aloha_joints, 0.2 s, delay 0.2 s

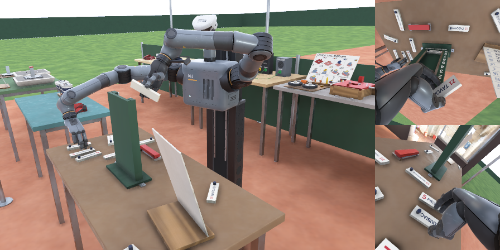R joints 74 62 -81 53 136 -70 -80, 652 -358 52, -1 -1 -100, 26 96 -1, 45, tips 16 16 124, 26 77 125, 6 77 125, -13 40 67. L joints 118 69 -89 101 -92 64 92, 611 100 374, 94 24 -23, 8 50 86, 27, tips 17 -25 123, 25 -68 125, 6 -69 124, -13 -42 56. Torso joints 585. Base. Camera 1345 895 612, -73 -60 -34, -63 78 -3
[2.059, 1.209, -1.562, 1.765, -1.611, 1.110, 1.609, 0.28, 0.017, -0.025, 0.123, 0.025, -0.068, 0.125, 0.006, -0.069, 0.124, -0.013, -0.042, 0.056, 1.294, 1.085, -1.421, 0.929, 2.381, -1.213, -1.391, 0.46, 0.016, 0.016, 0.124, 0.026, 0.077, 0.125, 0.006, 0.077, 0.125, -0.013, 0.040, 0.067, 0.585, 0.000, 0.000, 0.000]

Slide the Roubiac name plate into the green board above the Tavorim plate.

[2.088, 1.129, -1.544, 1.784, -1.668, 1.109, 1.441, 0.13, 0.018, -0.038, 0.120, 0.024, -0.060, 0.123, 0.006, -0.063, 0.122, -0.013, -0.041, 0.057, 1.294, 1.085, -1.420, 0.929, 2.381, -1.213, -1.391, 0.47, 0.017, 0.016, 0.124, 0.027, 0.077, 0.125, 0.006, 0.077, 0.125, -0.013, 0.040, 0.066, 0.585, 0.000, 0.000, 0.000]
